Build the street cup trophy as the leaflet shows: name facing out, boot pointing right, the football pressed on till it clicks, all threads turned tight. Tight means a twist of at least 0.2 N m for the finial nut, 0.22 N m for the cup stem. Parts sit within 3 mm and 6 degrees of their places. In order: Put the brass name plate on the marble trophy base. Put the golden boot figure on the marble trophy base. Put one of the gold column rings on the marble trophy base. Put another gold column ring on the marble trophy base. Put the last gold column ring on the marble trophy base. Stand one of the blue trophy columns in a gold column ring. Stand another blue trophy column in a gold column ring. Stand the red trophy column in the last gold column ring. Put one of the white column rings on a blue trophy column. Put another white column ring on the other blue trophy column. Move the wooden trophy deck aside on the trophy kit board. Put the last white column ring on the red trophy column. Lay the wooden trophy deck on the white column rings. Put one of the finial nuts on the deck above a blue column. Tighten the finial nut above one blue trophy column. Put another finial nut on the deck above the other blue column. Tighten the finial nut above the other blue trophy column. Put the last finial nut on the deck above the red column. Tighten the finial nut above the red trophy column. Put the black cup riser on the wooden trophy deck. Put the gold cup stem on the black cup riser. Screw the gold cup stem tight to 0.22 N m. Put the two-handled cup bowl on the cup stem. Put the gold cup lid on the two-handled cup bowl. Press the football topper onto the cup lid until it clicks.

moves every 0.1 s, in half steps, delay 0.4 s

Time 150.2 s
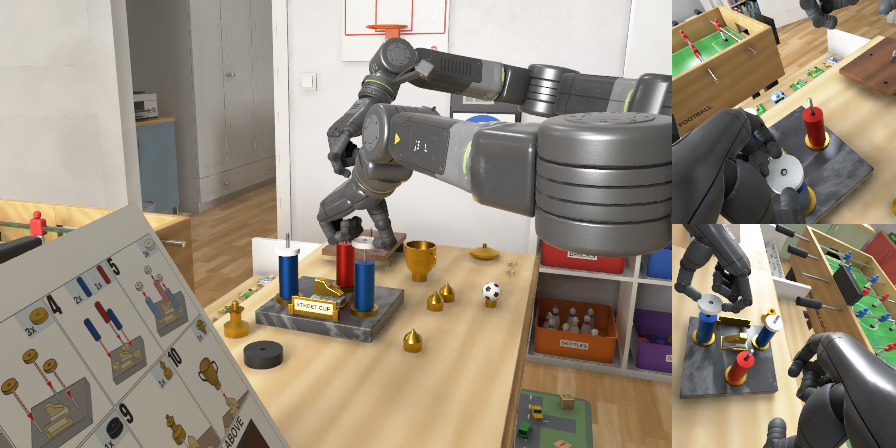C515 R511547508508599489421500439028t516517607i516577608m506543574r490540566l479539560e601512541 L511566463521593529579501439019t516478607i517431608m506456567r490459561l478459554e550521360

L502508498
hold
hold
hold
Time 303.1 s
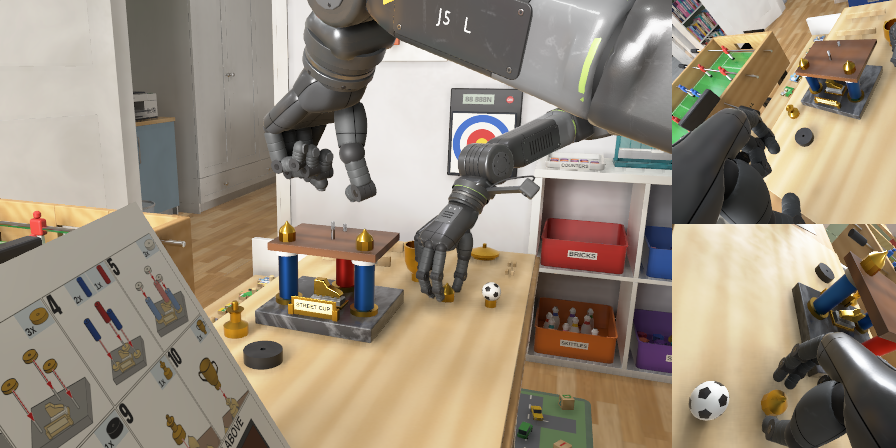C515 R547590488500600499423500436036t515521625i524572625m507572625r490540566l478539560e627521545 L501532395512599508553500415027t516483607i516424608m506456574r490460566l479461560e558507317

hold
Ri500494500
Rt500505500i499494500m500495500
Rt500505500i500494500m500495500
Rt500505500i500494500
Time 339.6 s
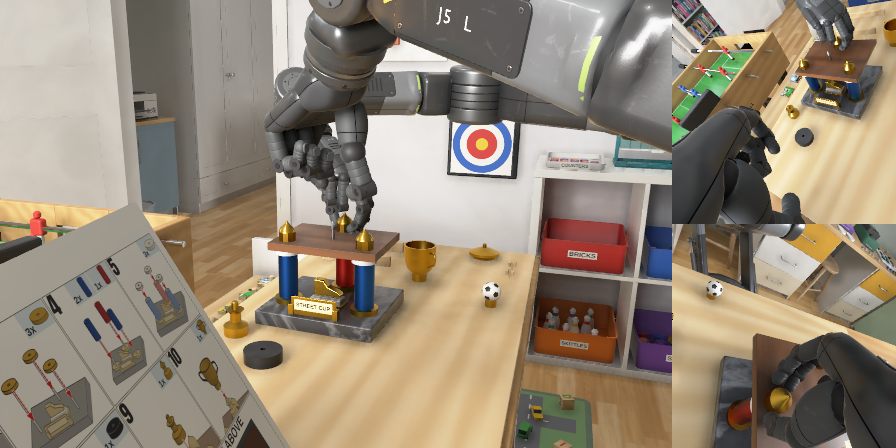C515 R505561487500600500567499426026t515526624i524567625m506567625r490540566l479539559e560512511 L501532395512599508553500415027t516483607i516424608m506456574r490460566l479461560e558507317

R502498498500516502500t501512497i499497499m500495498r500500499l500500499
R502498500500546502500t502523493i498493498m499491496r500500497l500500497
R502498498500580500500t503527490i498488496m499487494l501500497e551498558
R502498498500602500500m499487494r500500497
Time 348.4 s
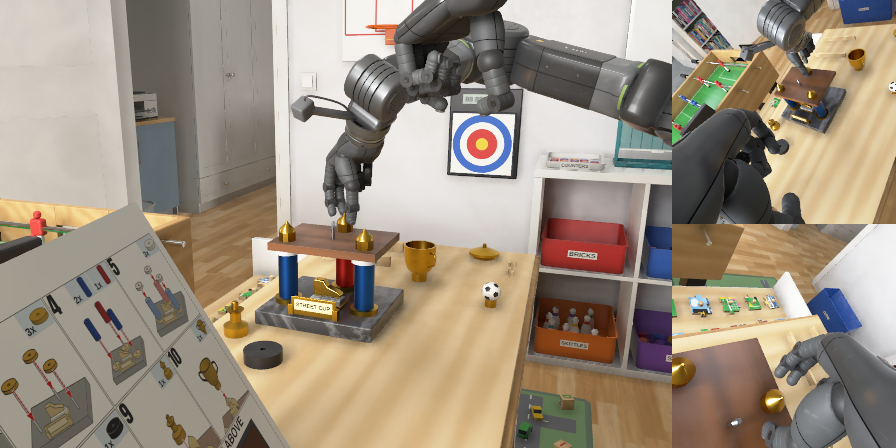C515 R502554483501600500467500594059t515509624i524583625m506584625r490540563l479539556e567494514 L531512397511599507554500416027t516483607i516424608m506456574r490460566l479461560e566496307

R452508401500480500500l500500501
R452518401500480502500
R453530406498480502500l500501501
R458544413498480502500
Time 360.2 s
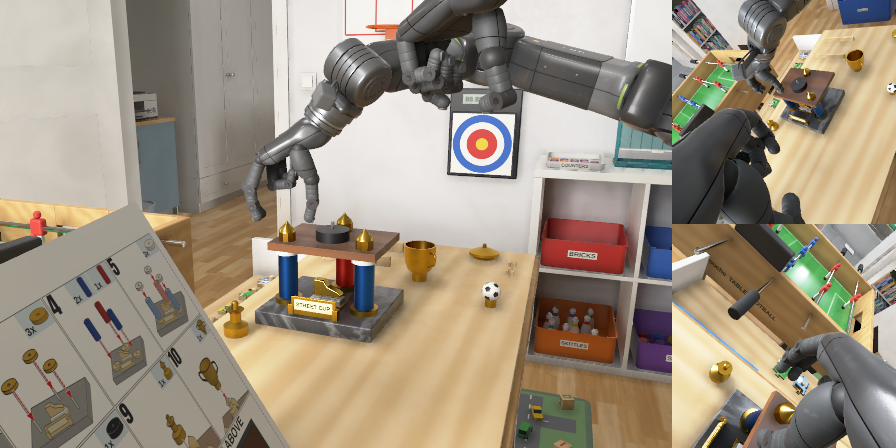C515 R476555462500600500401500516060t515509624i524584626m507584625r490540566l479539560e561497508 L531512397512599507554500416027t516483607i516424608m506456574r490460566l479461560e566495307

R486590491500494502500e484546478
R497574497e489538485
R500546500e494526490
hold
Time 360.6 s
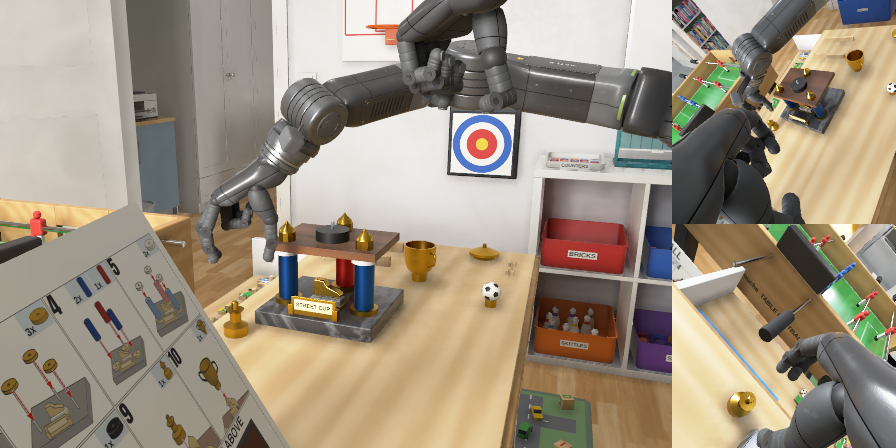C515 R465572456500600500400500502060t515509624i524584626m507584625r490540566l479539560e554508500 L531512397512599507554500416027t516483607i516424608m506456574r490460566l479461560e566496307

R502504500
hold
hold
R504522501t500503500i500498500m500497500
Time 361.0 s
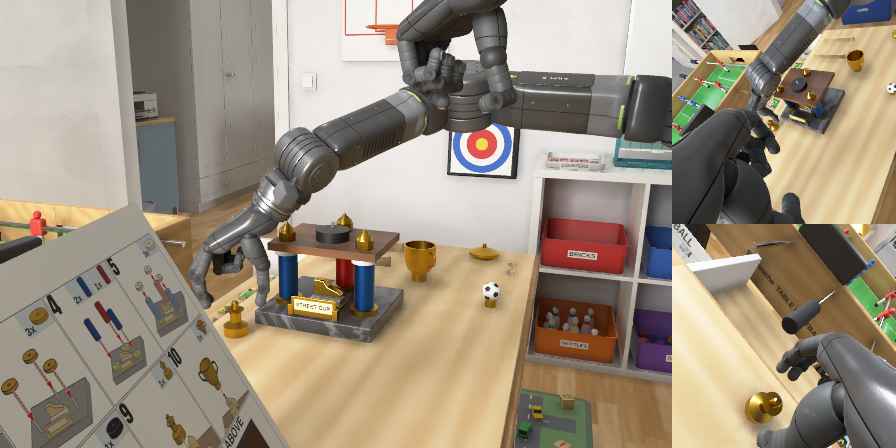C515 R464582455500600500400500501060t515509624i524584626m507584625r490540566l479539560e553513498 L531512397512599507554500416027t516483607i516424608m506456574r490460566l479461560e566495307

R504544501500500498500t500505500i500495500m500495500
R504548501m500495500
R502528498t500504500i500495500m500496500
R502510498t500501500i499499500m500499500
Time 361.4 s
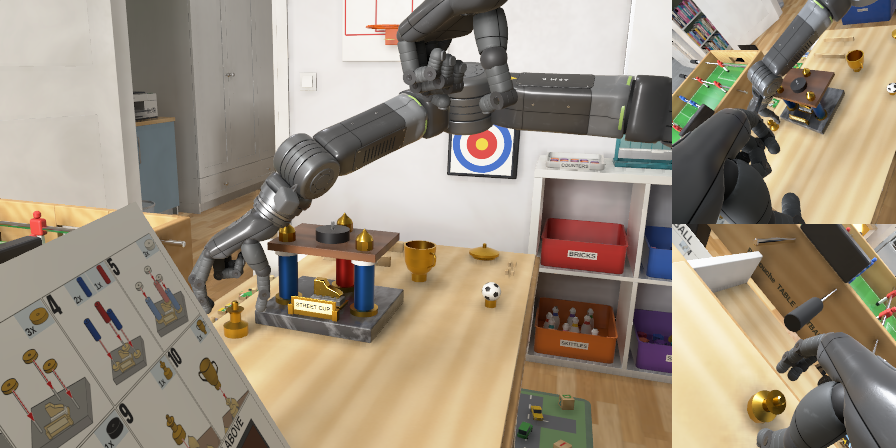C515 R464583455499600500400499501060t515509624i524584626m507584625r490540566l479539560e553513498 L531512397512599507554500416027t516483607i516424608m506456574r490460566l479461560e566495307

Rt500511499i499495499m500494499r500500499l500500499
Rt500501500i500499500m500499500r500500501l501500500
Rt500507499i500496499m500496499r499500500
Rt500497500i500501500m500502500r500500501
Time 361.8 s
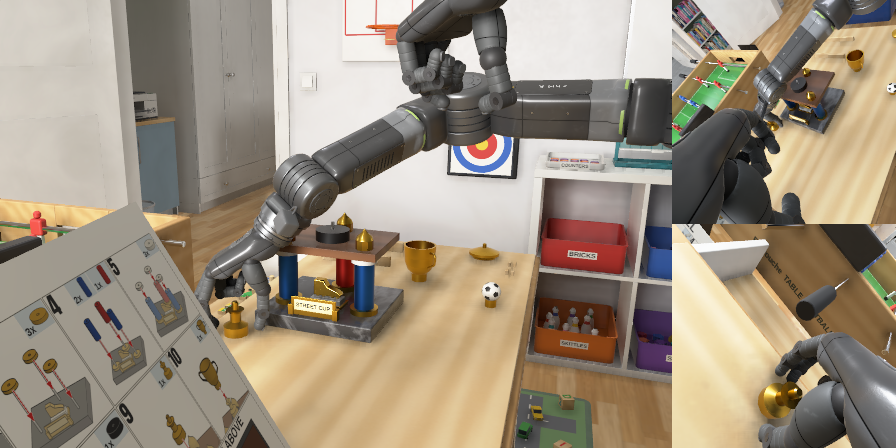C515 R465591456501600500400501501049t515514625i524578626m506578625r490540566l479539560e552517497 L531512397512599507554500416027t516483607i516424608m506456574r490460566l479461560e566495307

Rt500504500i500495500m500495500
hold
hold
Rt500504500i500496500m500495500
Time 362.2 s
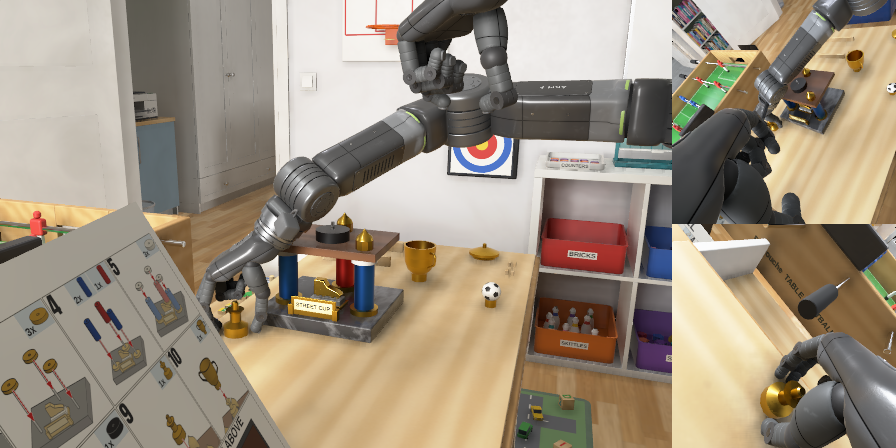C515 R465591455500600500400500501040t515520624i524575625m506575625r490540566l479539560e552518497 L531512397512599507554500416027t516483607i516424608m506456574r490460566l479461560e566495307

Ri500496500m500495500
Rt500504500i500496500
Rt500499500i500496500m500501500
Ri500498500
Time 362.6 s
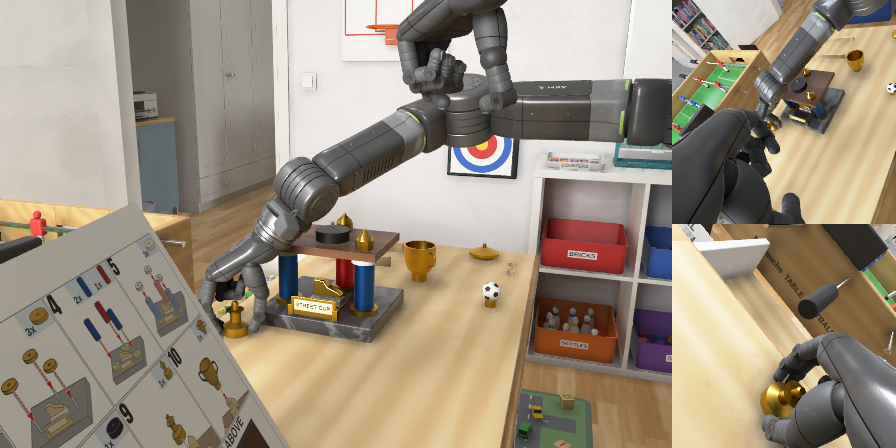C515 R465591455500600500400500501032t515523624i524570625m506570625r490540566l479539560e552518497 L531512397512599507554500416027t516483607i516424608m506456574r490460566l479461560e566495307

Rt500508498i499497499m500496498r500500499l500500499
Rt501517496i499494498m500491497r500500497l500500497
Rt501514497i499496499m500493498
Rt501514497i499494498m499493498r500500497
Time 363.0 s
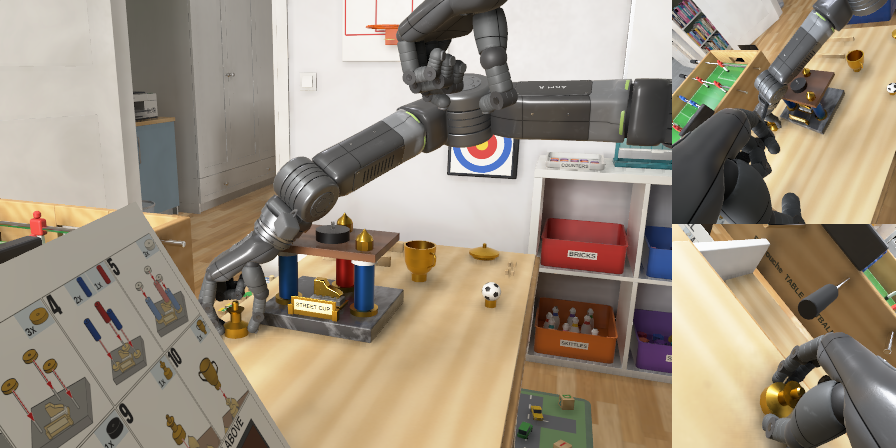C515 R465591455500600500400500501032t515522624i524567625m506570625r490540566l479539560e552517497 L531512397512599507554500416027t516483607i516424608m506456574r490460566l479461560e566495307

R502494500t501514497r500500497l501500497
R502490500
R502476500r500500497
R504458499t501514497i500493499r500500497l500500498
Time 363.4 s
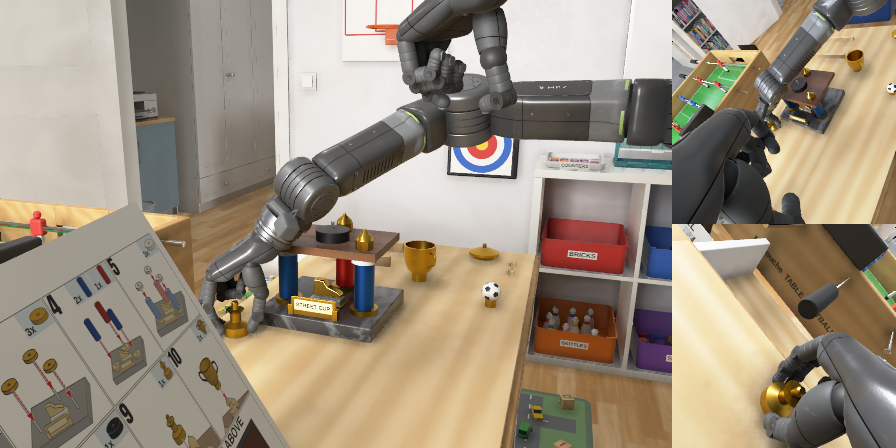C515 R465591455500600500400500501028t515524624i523567625m506568625r490540563l479539557e552518497 L531512397512599507554500416027t516483607i516424608m506456574r490460566l479461560e566495307

R506432501500498502500e506464511
R511410505500494502500r499501497l500501498e512452521
R522396511500490500500e521448533
R535394518500486498500e529454543
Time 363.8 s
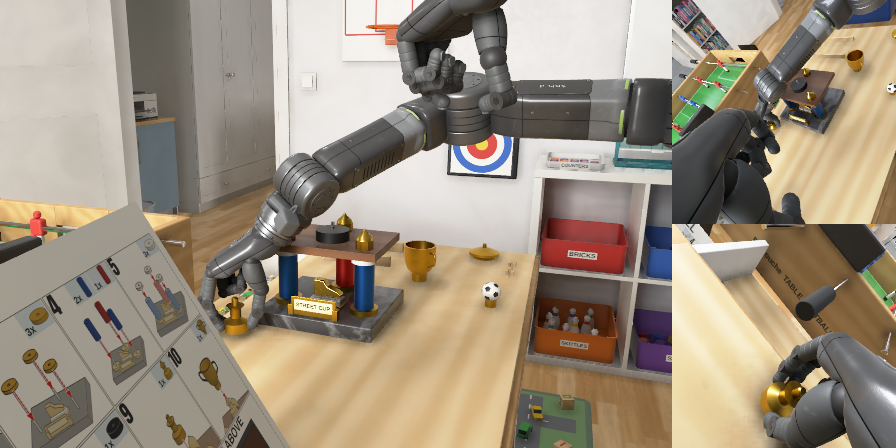C515 R465588456501600500400501501028t515525624i523568625m506567625r491540560l479539554e553516498 L531512397512599507554500416027t516483607i516424608m506456574r490460566l479461560e566495307

R546400524500480500500r500501499l500501499e539458554
R559410531500474500500t501516496i499492498m500492498
R570424538500468500500t501518495i498491497m500491497r500501499
R577434541498464498500t501520494i498490497m500490497r500501499l500501499
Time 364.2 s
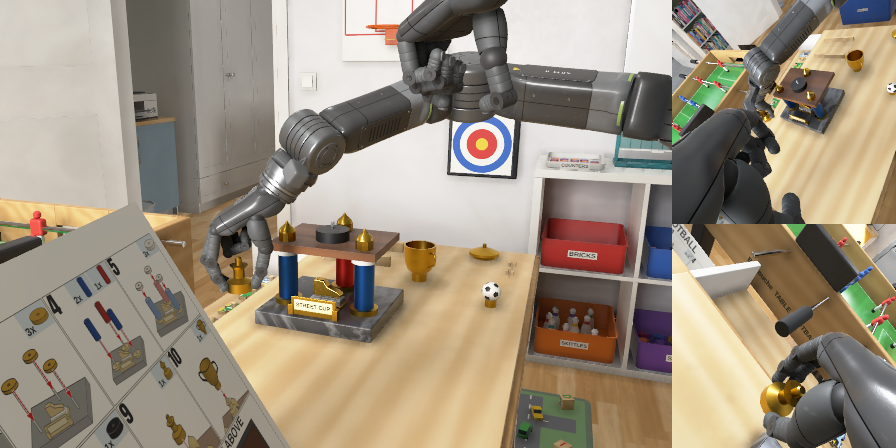C515 R469567458500600500400500494027t515525624i524567625m506567625r490541557l479540552e557506504 L531512397512599507554500416027t516483607i516424608m506456574r490460566l479461560e566496307

R580448544498462498500
R582460545500462500500r500502499
R579474542500464500500
R571486538500466500500e559512548
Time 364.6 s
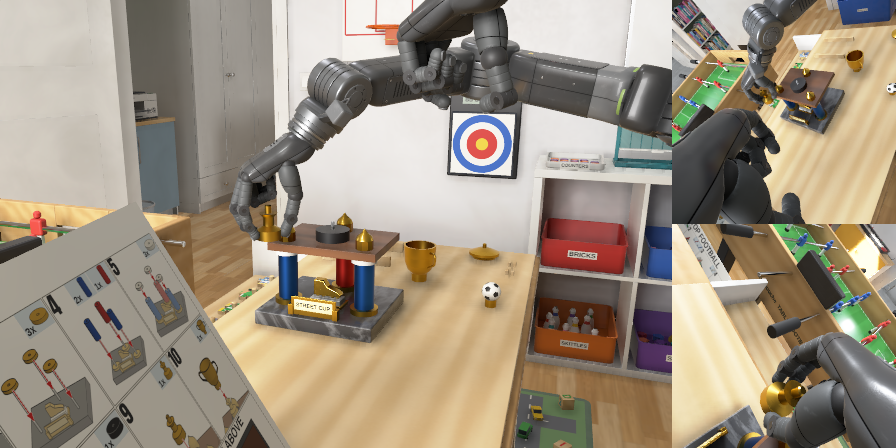C515 R481554464500600500403500476027t515525624i523567625m506567625r490542556l478541551e568501518 L531512397512599507554500416027t516483607i516424608m506456574r490460566l479461560e566495307

R555498529500474498500e544508532
R535512518500484498500
R517514508
hold
